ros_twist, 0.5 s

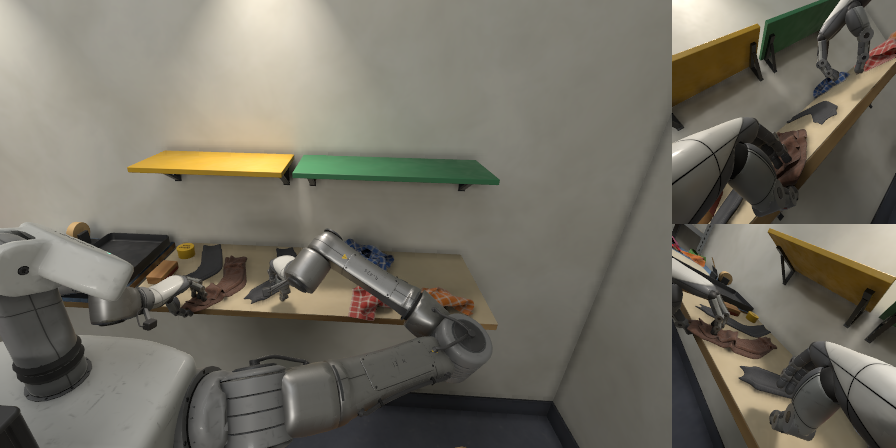R 523 -174 63, 30 16 -94, 82 46 34, 31, tips 15 27 134, 24 74 135, 6 75 135, -11 75 131. L 515 65 5, 45 -21 -87, -79 36 -50, 33, tips 15 -27 134, 25 -75 135, 7 -77 135, -11 -73 131. Base. Camera -238 -360 622, 91 4 -42, 5 -100 2

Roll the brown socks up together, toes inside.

right_twist: {linear: {x: 0.000, y: 0.000, z: 0.000}, angular: {x: 0.00, y: 0.00, z: 0.00}}
right_gripper: {position: 0.031}
right_thumb: {thumb_x: 0.000, thumb_y: 0.000, thumb_z: 0.000}
right_index: {index_x: 0.000, index_y: 0.000, index_z: 0.000}
right_middle: {middle_x: 0.000, middle_y: 0.000, middle_z: 0.000}
right_ring: {ring_x: 0.000, ring_y: 0.000, ring_z: 0.000}
left_twist: {linear: {x: -0.001, y: -0.001, z: 0.009}, angular: {x: 0.12, y: 0.26, z: 0.00}}
left_gripper: {position: 0.030}
left_thumb: {thumb_x: 0.001, thumb_y: -0.006, thumb_z: -0.001}
left_index: {index_x: 0.000, index_y: 0.003, index_z: -0.001}
left_middle: {middle_x: 0.000, middle_y: 0.007, middle_z: 0.000}
left_ring: {ring_x: 0.000, ring_y: 0.003, ring_z: 0.000}
cmd_vel: {linear: {x: 0.000, y: 0.000}, angular: {z: 0.000}}
